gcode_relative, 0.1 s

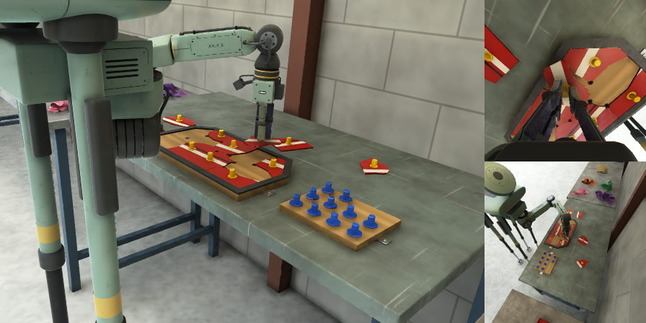R 653 69 87, 0 0 -100, -82 -58 0, 11. Base. Camera -132 -711 446, 63 68 -37, 75 -66 6

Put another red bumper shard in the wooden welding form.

G91 G1 X-6.0 Y19.5 Z-0.2 A-0.1 B-0.1 C-4.1 S0.4
